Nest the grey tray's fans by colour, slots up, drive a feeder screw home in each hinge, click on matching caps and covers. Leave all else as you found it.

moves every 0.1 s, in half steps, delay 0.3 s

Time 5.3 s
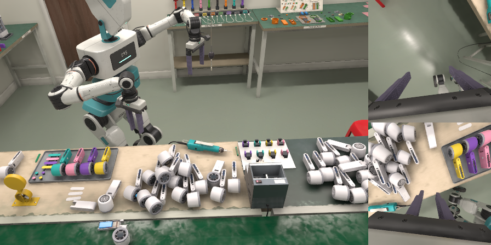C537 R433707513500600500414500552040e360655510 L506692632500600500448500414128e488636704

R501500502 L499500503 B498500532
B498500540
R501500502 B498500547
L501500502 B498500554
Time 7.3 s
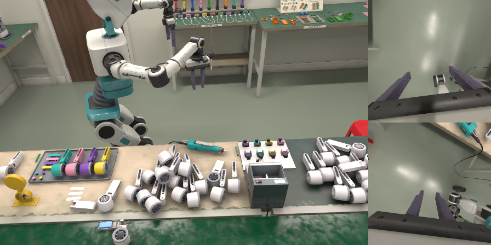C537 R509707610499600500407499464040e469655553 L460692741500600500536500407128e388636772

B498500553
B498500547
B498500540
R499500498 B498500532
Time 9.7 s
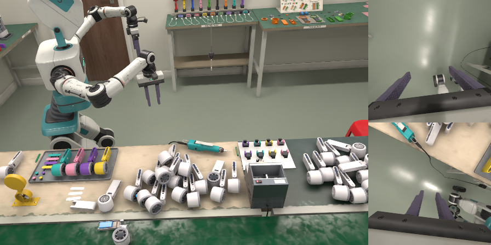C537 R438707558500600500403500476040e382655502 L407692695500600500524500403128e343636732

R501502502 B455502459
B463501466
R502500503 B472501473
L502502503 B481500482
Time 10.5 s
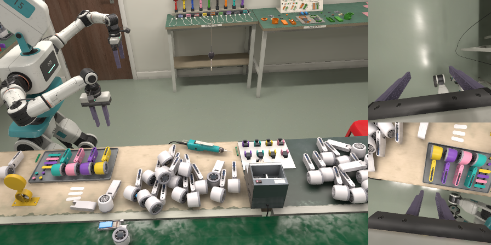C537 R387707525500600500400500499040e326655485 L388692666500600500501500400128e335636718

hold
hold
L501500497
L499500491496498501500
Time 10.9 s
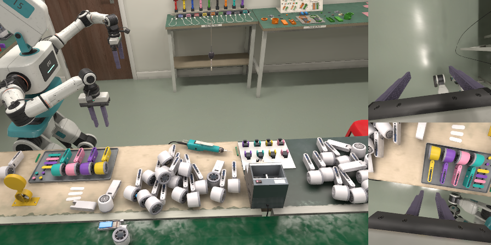C537 R388707526500600500400500499040e327655485 L388692666500600500501500400128e335636718

L496500476490494500500
L494500460484492501500
L493498444477488501500e498500501
L490492429469484504500e496502505
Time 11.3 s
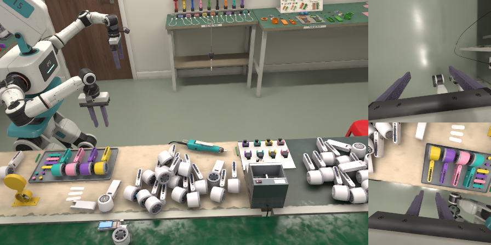C537 R388707526500600500400500499040e327655485 L388692664500600498502498400128e335636718

L484484414463480506500e498502504
L481476402456474511500e497506507
L478462391453470516500e497508507
L476446383447466522500e497508507
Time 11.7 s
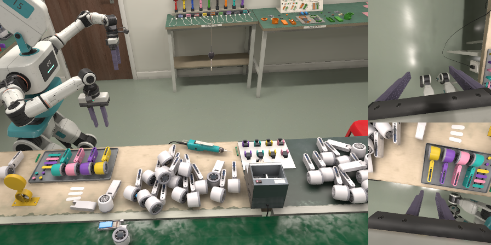C537 R388707526500600500400500499040e327655485 L386691648499597475515475404128e335637718

L476428381443462530500e497508507
L476408383437458539500e495512511
L477392389434454548500e495512511
L485374401433454558500e495512511
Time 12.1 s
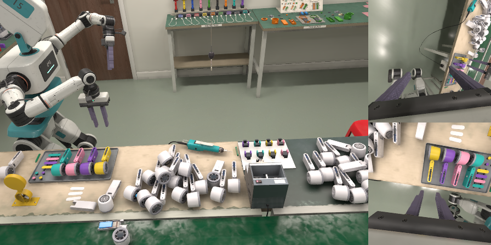C537 R388707526500600500400500499040e327655485 L380679623495580440544448427128e335638719

L497360417433454568500e495514511
L510354437432454578500e495514511
L526352460431454586500e493518515
L542358483431458594500e495518513
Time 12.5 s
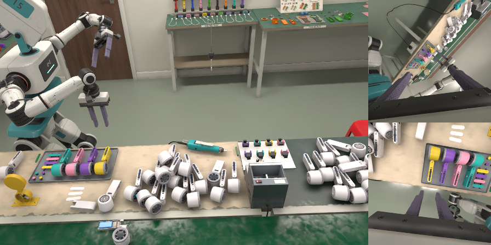C537 R388707526500600500400500499040e327655485 L377657604496546411579447469128e334640721

L559374505431462601500e495516511
L574398527433464607500
L583426543432466610500
L588456554433468611500
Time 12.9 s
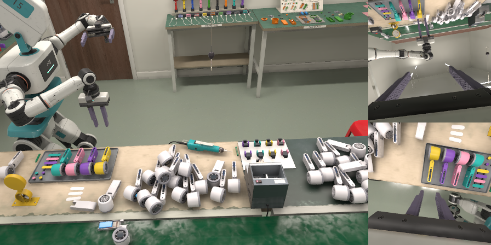C537 R388707526500600500400500499040e327655485 L384626597513500401599507513128e333642723

L588492561436470612500
L580522564438472611500
L567542563442472606500
L554552557444472599500
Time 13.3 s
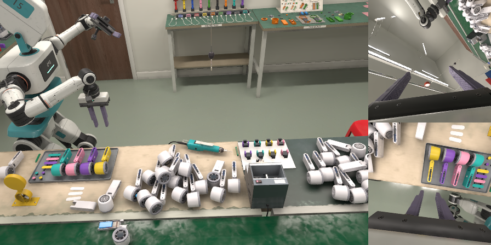C537 R388707526500600500400500499040e327655485 L404613608552479417545589506128e331645726

L537558550450472593500
L521568544454472588500
L503574539457472583500
L488580535464472578500
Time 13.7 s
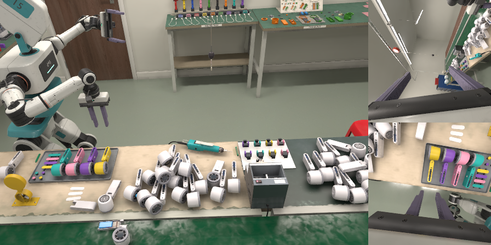C537 R388707526500600500400500499040e327655485 L416624620577499436474591467128e330647727

L473578531471472574500e505500497
L462574526476474567500
L455572523481476561500
L451562521486478553500
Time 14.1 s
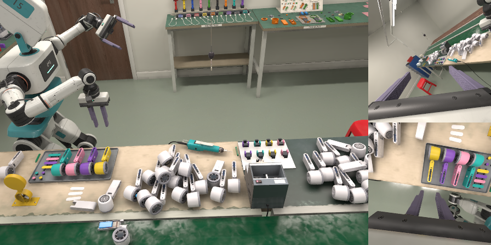C537 R388707526500600500400500499040e327655485 L415639627581527448443556440128e330646727

L450554520490480546500e503502498
L455546519494482541500
L460538516495484535500
L465528512496488527500
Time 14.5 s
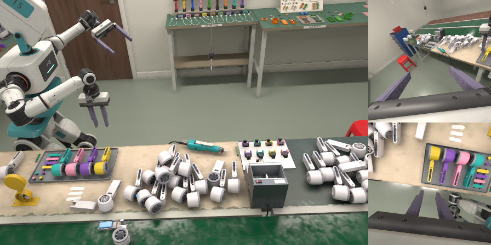C537 R388707526500600500400500499040e327655485 L405653632572554456438519424128e330646727

L472522509499492520500
L480514506499494513500
L489506502
L497502502501500502500
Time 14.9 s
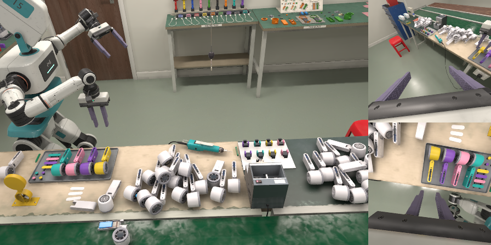C537 R388707526500600500400500499040e327655485 L396661636561569461445501417128e331646726

L500500500501500502500
hold
hold
R500502500 L500502500e503510501
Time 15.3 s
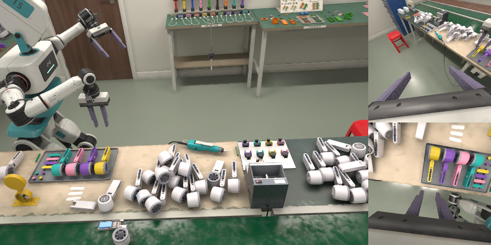C537 R388707526500600500400500499040e327655485 L394662636559571462446500416128e331645726

R500514500e500516500 L500514500e503520498
R500532500e500532500 L502532499e502534499
R500544500e500544500 L502544499e500544500
R500548500e500546500 L500548500e500548500
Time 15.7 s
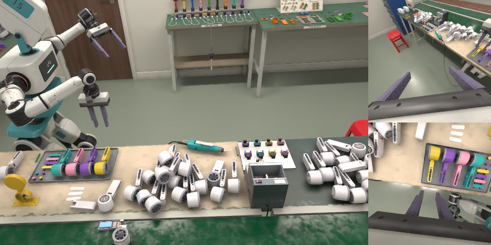C537 R388707526500600500400500499040e327655485 L394663636559571462446500416128e331646726

R500544500e500546500 L500546500e500546500
R500534500e500536500 L501534502e500536500
R500518500e500520500 L500516500e500518500
hold
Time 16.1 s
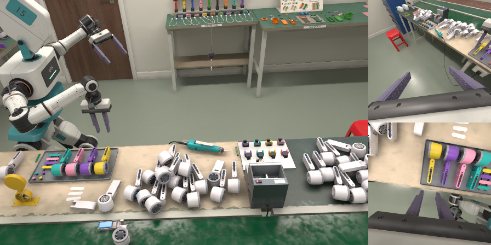C537 R388718526500600500400500499040e327666485 L394674636559571462446500416128e331657726

R500500500
hold
hold
R501504487
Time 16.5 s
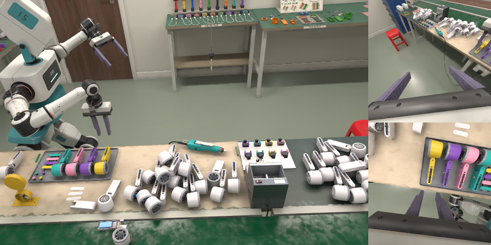C537 R388720526500600500400500499040e327669485 L394675636559571462446500416128e331660726

R501508470497500499500
R502514443494500499500
R504520422493502500500
R505522412493502500500
R504522415493500500500
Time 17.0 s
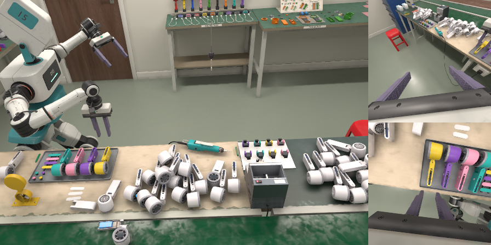C537 R388722521500600499400500499040e324670483 L394676636559571462446500416128e331660726

R502516436493500500500
R501510458
R502504482
hold
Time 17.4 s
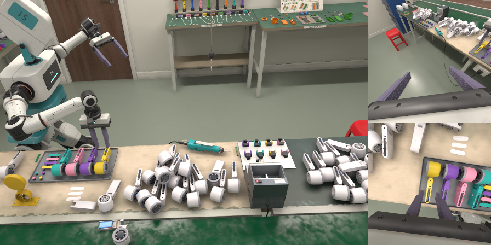C537 R389726503500600494400500500040e320672480 L394676636559571462446500416128e331660726

R500500500
R500500500
hold
hold
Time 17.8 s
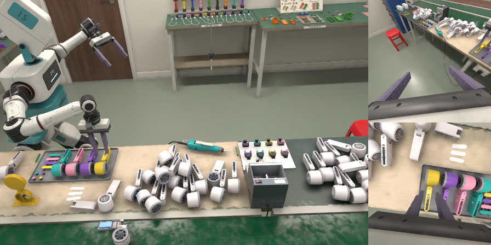C537 R389727499500600493400500500040e319672480 L394676636559571462446500416128e331660726

hold
hold
hold
R501500502
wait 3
R500512500
R500526500
R502542499
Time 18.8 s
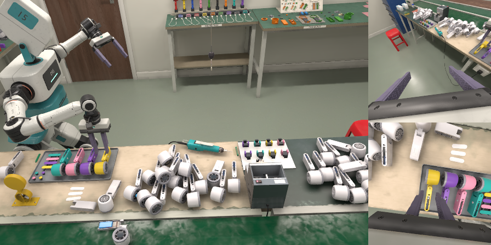C537 R389727499500600493400500500040e319672480 L394676636559571462446500416128e331660726

R503550501
R500546500
R500532500499500498500
R500516500
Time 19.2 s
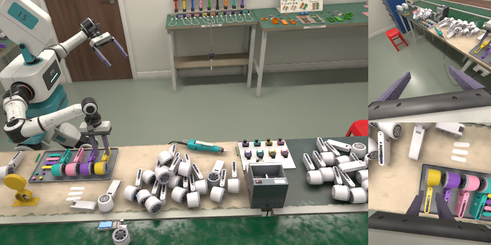C537 R389734499500600493400500500040e319674480 L394676636559571462446500416128e331660726

hold
hold
R500498500500500500492
hold
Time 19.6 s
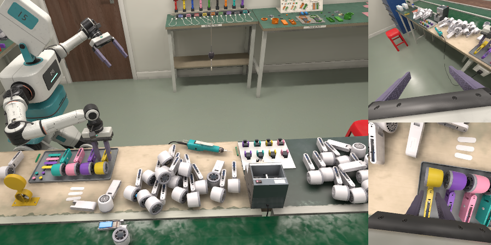C537 R389739499500600492400500500040e319676480 L394676636559571462446500416128e331660726

hold
hold
R500500500500500500492
hold
R500500500500500500492
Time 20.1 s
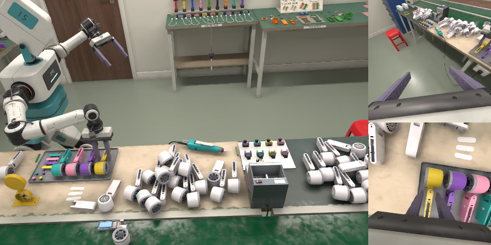C537 R389739499500600492400500500032e318676479 L394676636559571462446500416128e331660726

hold
R500500500500500500492
hold
hold
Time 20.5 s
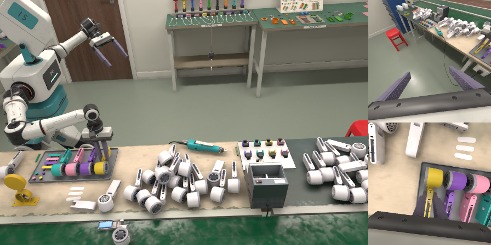C537 R389739499500600492400500500020e318676479 L394676636559571462446500416128e331660726

hold
R500484500
R500464500
R501432502e505476504
R500412507e510466508
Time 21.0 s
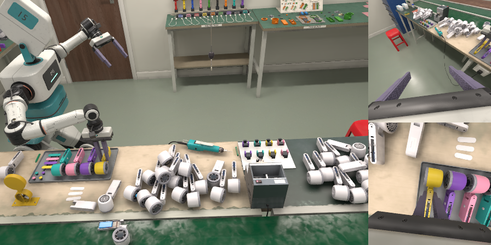C537 R389739499500600492400500500020e318675479 L394676636559571462446500416128e331660726

R495428542503500501500
R491460579506500501500
R490482599508500502500
R490492599510500500500
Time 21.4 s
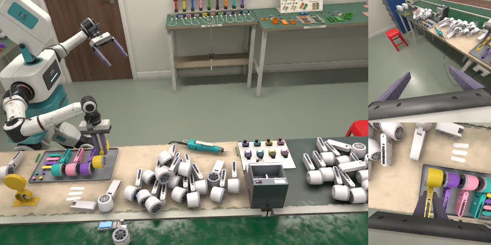C537 R389726500501600492400501500020e319671480 L394676636559571462446500416128e331660726

R493498578507500500500
R496498551506500501500
R498498526
hold
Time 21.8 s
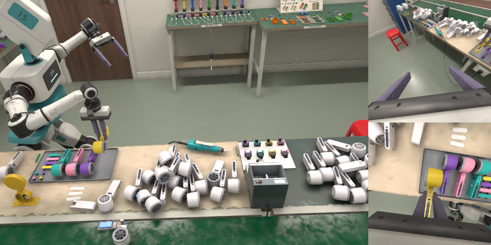C537 R387721519500600497400500500020e324669483 L394676636559571462446500416128e331660726

hold
hold
hold
B502500500
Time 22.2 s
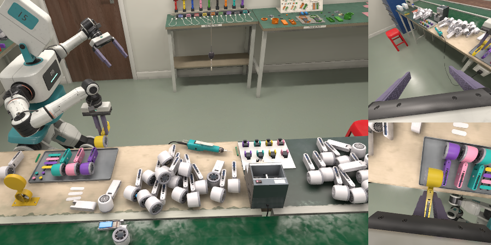C537 R387720526500600500400500500020e327669485 L394676636559571462446500416128e331660726

B506500500
B511500500
B517500500
B523500500
B529500500
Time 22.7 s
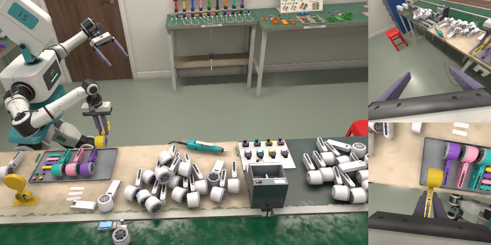C537 R388720526500600500400500500020e329669485 L396675636559571462446500416128e334660726

B535500500
B540500500
B544500500
B549500500
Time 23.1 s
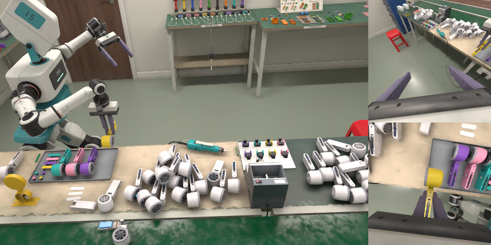C537 R399720526500600500400500500020e341669485 L407675636560571462446500416128e346660726

B553500500
B557500501
B561500501
B564500500
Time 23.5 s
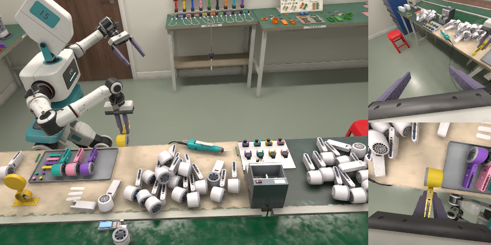C537 R419720526500600500400500500020e362669485 L427675636560571462446500416128e367660726

B566500500
B569500500
B571500500
B572500500
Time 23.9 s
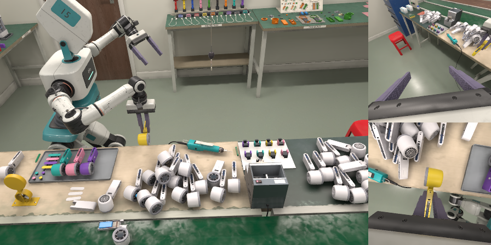C537 R443720527500600500400500500020e383669485 L450676637560571462446500416128e387660726

B573500500
B573500500
B573500500
B573500500
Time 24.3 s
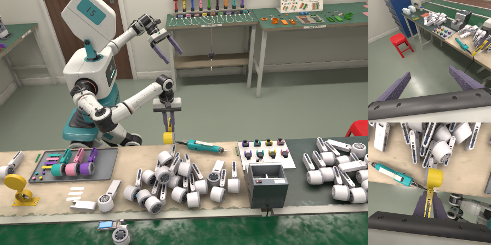C537 R478720527500600500400500500020e421669486 L485676637559571462446500416128e426660727

B572500500
B570500501
B568500501
B566500500
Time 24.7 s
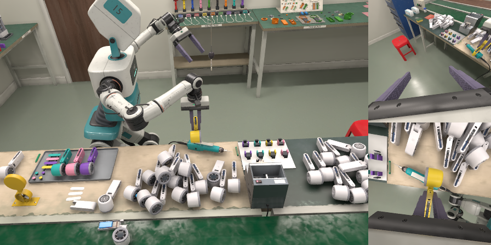C537 R510720527500600500400500500020e453669486 L517676637559571462446500416128e458660727

B563500500
B560500500
B556500500
B552500500
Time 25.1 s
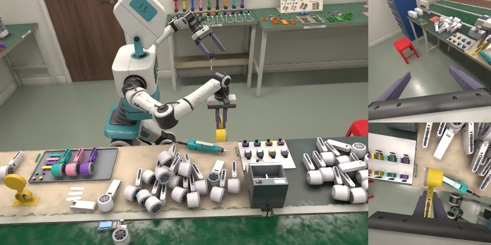C537 R536720528500600500400500500020e476669486 L543676638559571462446500416128e480660727

B547500500
B542500500
B537500500
B532500500
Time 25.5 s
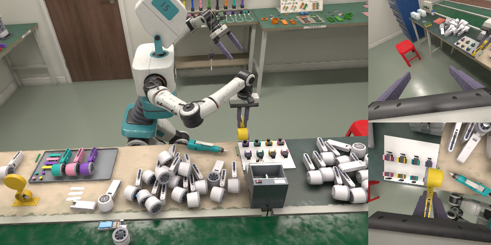C537 R563720528500600500400500500020e506669487 L570676638559571462446500416128e509660728

B527500500
B522500500
B516500500
B509500500
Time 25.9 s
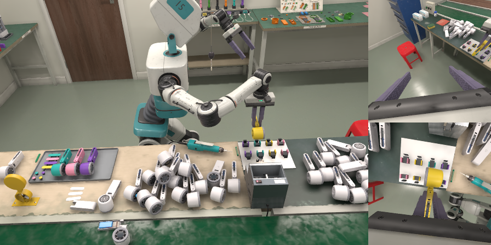C537 R579721528500600500400500500020e520669487 L586676638559571462446500416128e524660728

hold
hold
hold
hold
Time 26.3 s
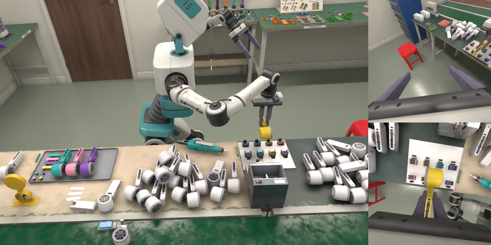C537 R585721528499600500400499500020e525669487 L592676638559571462446500416128e528660728

hold
R503500486
R508500470
R515502444
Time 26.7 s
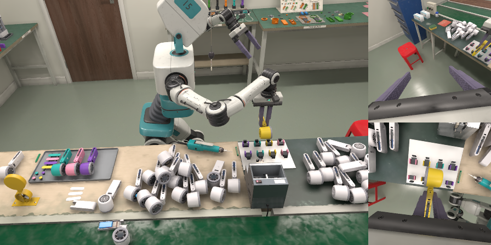C537 R585720528500600500400500500020e524669487 L592676638560571462446500416128e528660728

R520502423
R523502414
R523502416
R517502437
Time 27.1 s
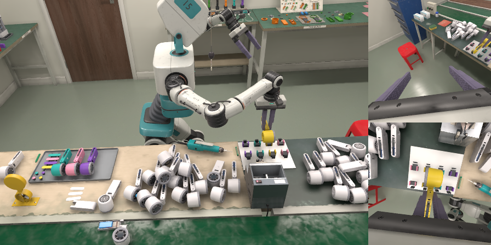C537 R588721517499600500400499500020e522670485 L592676638560571462446500416128e528660728

R511502459
R505500479
hold
hold
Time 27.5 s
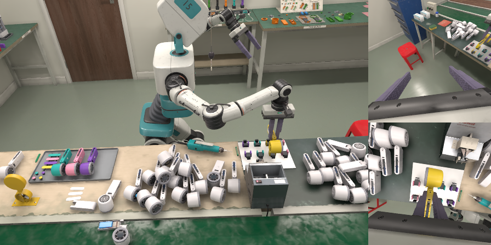C537 R591721503500600500400500500020e521671484 L592676638560571462446500416128e528660728

hold
hold
hold
hold
hold
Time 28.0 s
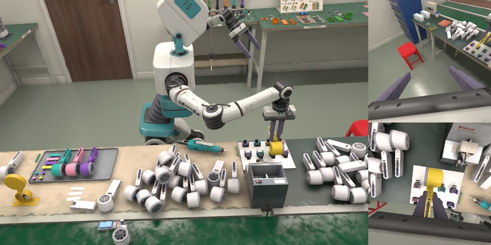C537 R591721502500600500400500500020e521671484 L592676638560571462446500416128e528660728

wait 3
R500512500
R500526500
R500544500
R501552502
R500550500
R500540500
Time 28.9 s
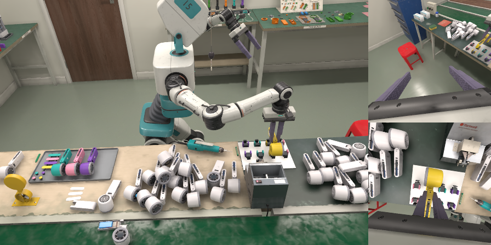C537 R592725502500600500400500500020e520672484 L592676638560571462446500416128e528660728

R500528500
R500518500
hold
hold
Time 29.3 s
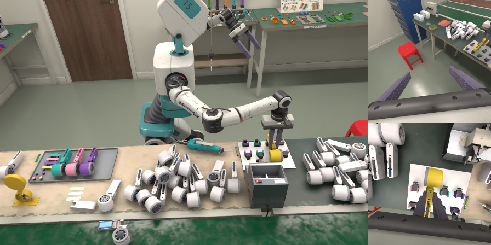C537 R592736502500600500400500500020e520675483 L592676638560571462446500416128e528660728

hold
R500500500500500500521
hold
hold
hold
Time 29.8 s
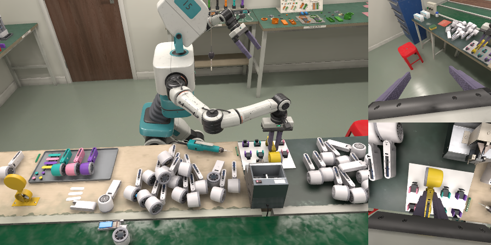C537 R592737502500600500400500500020e520676483 L592676638560571462446500416128e528660728

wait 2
R500492500
R500480500
R498460504
R496438512e502474503
